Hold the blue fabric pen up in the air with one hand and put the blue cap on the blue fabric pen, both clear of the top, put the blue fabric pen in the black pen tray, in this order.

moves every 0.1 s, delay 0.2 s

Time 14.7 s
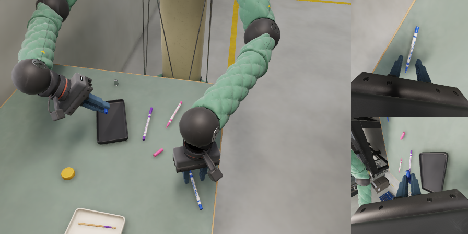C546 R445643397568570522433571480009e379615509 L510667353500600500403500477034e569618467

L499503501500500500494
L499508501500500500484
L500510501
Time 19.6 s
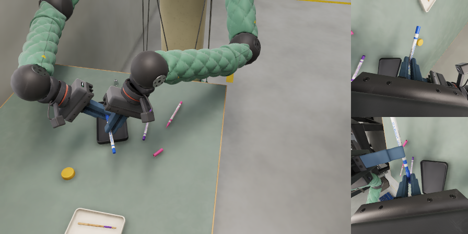C546 R448643389568570520433571479009e386610504 L451642375446582483421443475007e559637476

R502498493
R501498496
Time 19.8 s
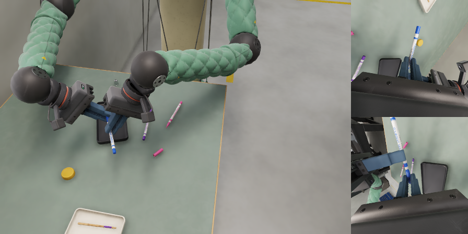C546 R449643388568570521433571478009e389609502 L451642374446582482421443475007e559637476

hold
hold
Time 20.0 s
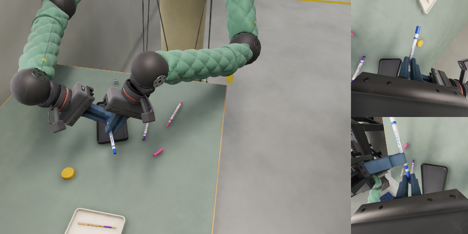C546 R449643387568570521433571478009e389608502 L451643374446582482421443475007e559637476

R499497502
R498497505
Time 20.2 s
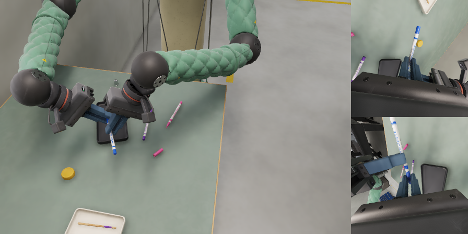C546 R449643387568570521433571478009e389608502 L451642374446582482421443475007e559637476

R498498506
R498498505
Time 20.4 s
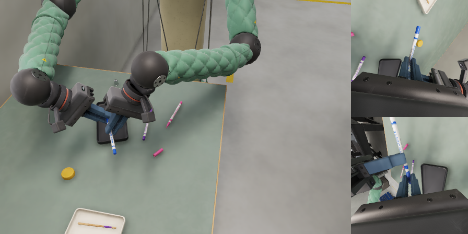C546 R449643388568570520433571478009e388609503 L451642375446582482421443475007e559637476

hold
hold
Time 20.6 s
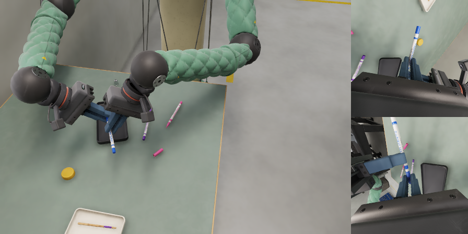C546 R449643388568570519433571479009e387610504 L451642375446582483421443475007e559637476

R499498503500499500517
hold
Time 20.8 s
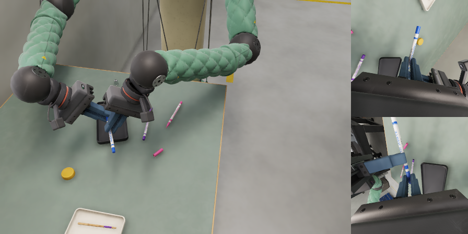C546 R448643388569570519433571479009e387610504 L451642376446582484421443475007e559637476

hold
hold
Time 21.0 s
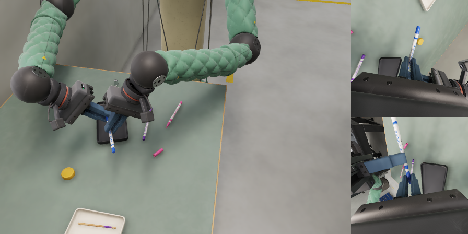C546 R448643389568570520433571478011e387610503 L451642376446582484421443475007e559637476

R498497502
R492492505
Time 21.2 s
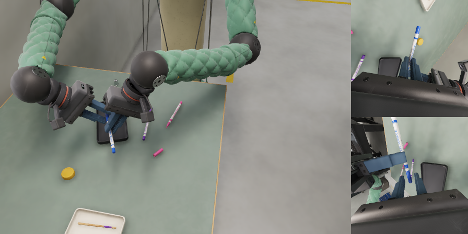C546 R448643389568570520433571478026e387610504 L451642375446582483421443475007e559637476

R484487509 L499499503500500499500
R475484509 L497500511501500496500
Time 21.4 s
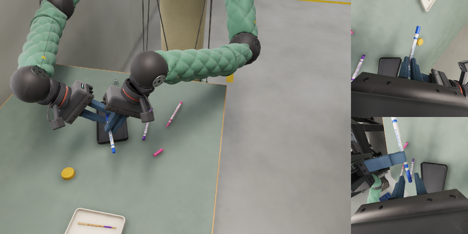C546 R447642389568570520433571478026e385610504 L451642375446582483421443475007e559637476

R469482508 L494502521502500491500
R461481505 L491506531504500486500
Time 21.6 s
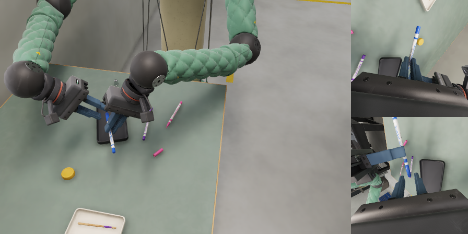C546 R440638391568570520433571478026e381610506 L450643378449585484419447475007e559637476

R456482503 L490510539506500481500
R458484501 L489514545507500478500
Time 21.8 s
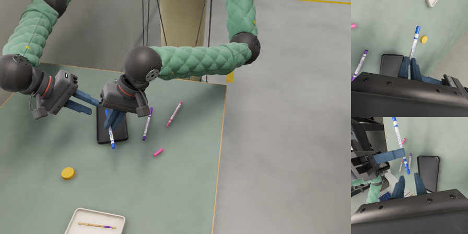C546 R434635392568570520433571478026e376608507 L449644383456589486415454474007e558636475

R463487500 L488517548508500477500
R474491500 L488521548507500479500
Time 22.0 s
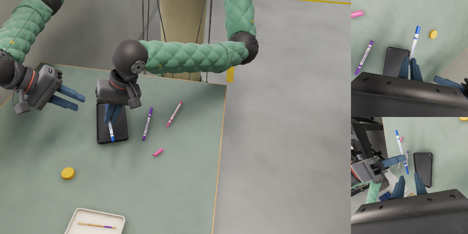C546 R425632392568570520433571478026e373605508 L447648392471595490409469472007e555635475

R484494500 L489524543506500483500
R492495500 L491528536505500487500e481504503
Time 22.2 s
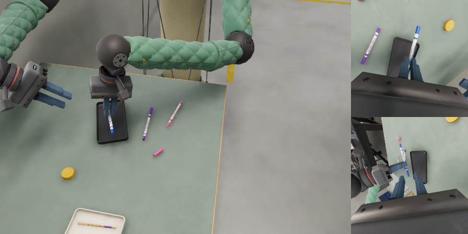C546 R419630392569570520434571478026e371603508 L444652402486599495406485471007e551635475

R498497501e514496492 L494528525503500491500
L498523514502500495500
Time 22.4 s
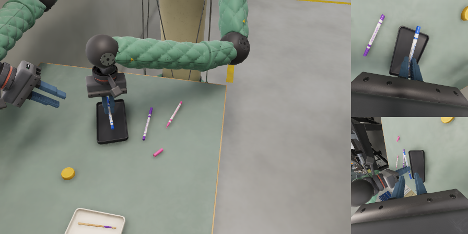C546 R416629391569570520433571478026e371602508 L442660411498600499405497470007e548637475

L499516507
L500507502
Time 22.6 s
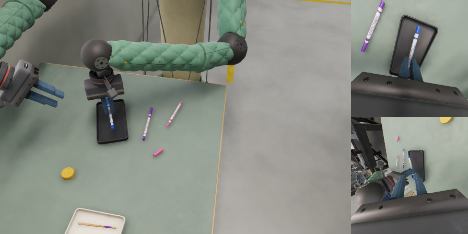C546 R416630392569570520433571478026e371603508 L441664413501600500405500470007e547639477

R501498502
hold
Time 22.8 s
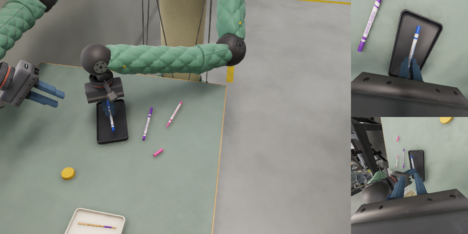C546 R416630392568570520433571478026e371603508 L441666414501600500405501470007e547639477

hold
R501498501
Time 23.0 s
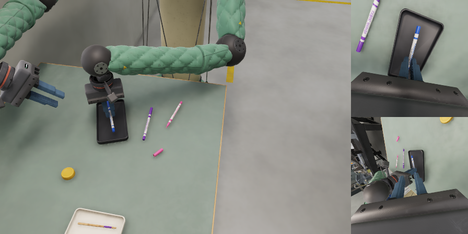C546 R416629392568570520433571478026e371603508 L441666414501600500405501470007e547639477

hold
L501498500
L501498500
hold
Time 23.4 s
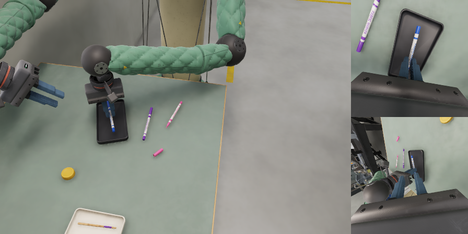C546 R416629392568570520433571478026e371603508 L441666414501600500405501470007e547639477

hold
L501503501
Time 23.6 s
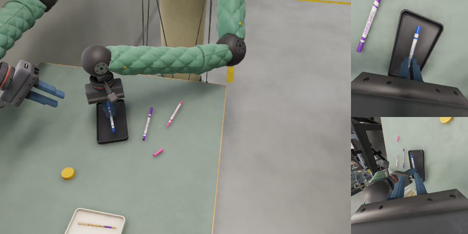C546 R416629392568570520433571478026e371603508 L441666413501600500405501470007e547639477

L501508501499500501500
L501510501
L500509500
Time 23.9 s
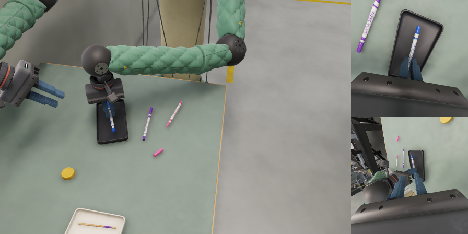C546 R416629392568570520433571478026e371603508 L441668413500600500405500470007e547640478

L500506501
L501503501500501500517
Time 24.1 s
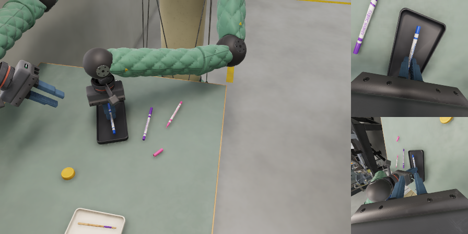C546 R416629392568570520433571478026e371603508 L441670413500600499405499470007e548641478

L501501501
L501500501500500500500
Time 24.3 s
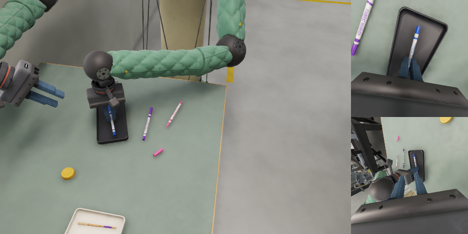C546 R416629392568570520433571478026e371603508 L441671413500600499405500470007e548641479

hold
hold
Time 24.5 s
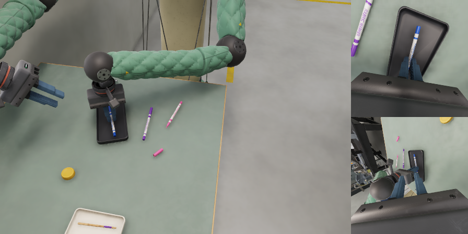C546 R416629392568570520433571478026e371603508 L441672413500600499404500471024e548642479

hold
hold
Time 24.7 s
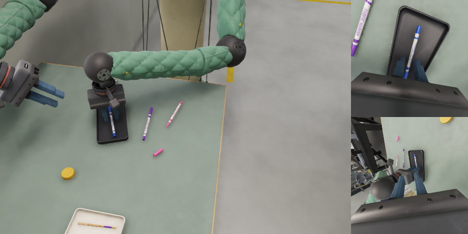C546 R416629392568570520433571478026e371603508 L441672413500600499404500471024e548642479

hold
hold
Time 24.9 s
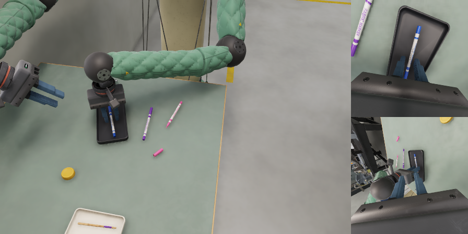C546 R416629392568570520433571478026e371603508 L441672413500600499404500471024e548642479

L500489501
L500479500501499500500
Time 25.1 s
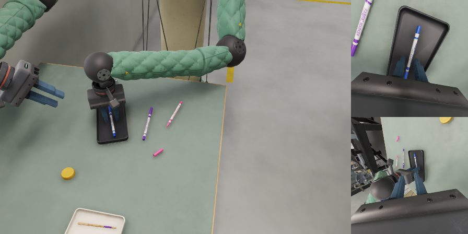C546 R416629392568570520433571478026e371603508 L441672413500600499404500471024e548642479

L500467500e494482488
L500460501e502469480
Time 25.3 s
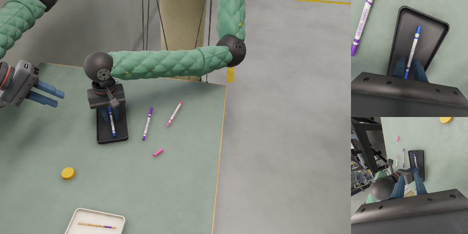C546 R416629392568570520433571478026e371603508 L441668413500600500405500470024e547640478

L500457501e507460475
L501462501e507460477
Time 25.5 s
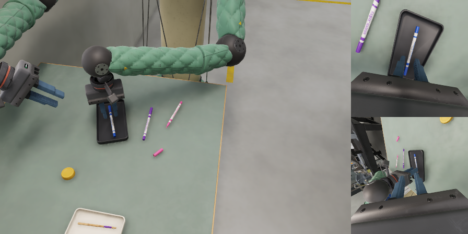C546 R416629392568570520433571478026e371602508 L441662413500600500405500470024e548634474

L501470501e505465481
L501479500e503472486
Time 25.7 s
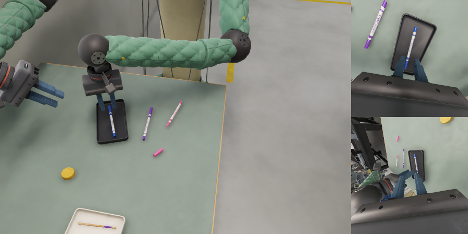C546 R416629392568570520433571478026e371603508 L441654413500600500405500470024e551626469

L501489501e499485493
hold
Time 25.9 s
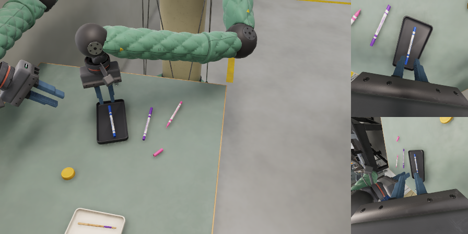C546 R416629392568570520433571478026e371603508 L441648413500600500405500470024e553620466

hold
hold
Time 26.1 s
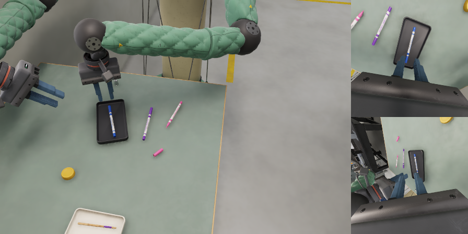C546 R416629392568570520433571478026e371602508 L441647413500600500405500470024e554618465

hold
hold
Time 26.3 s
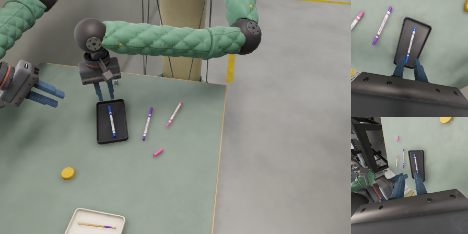C546 R416629392568570520433571478026e371603508 L441647413500600500405500470024e554618465

L500498501
hold
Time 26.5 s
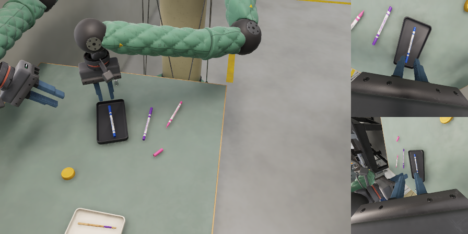C546 R416629392568570520433571478026e371603508 L441647413500600500405500470024e554618465

hold
L500499501
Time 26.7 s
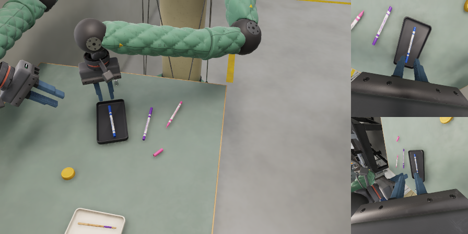C546 R416629392568570520433571478026e371603508 L441647413500600500405500470024e554618465

hold
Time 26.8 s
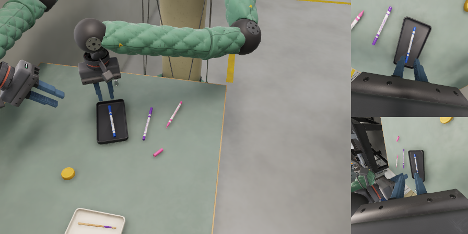C546 R416629392568570520433571478026e371603508 L441647413500600500405500470024e554618465

hold
hold
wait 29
done
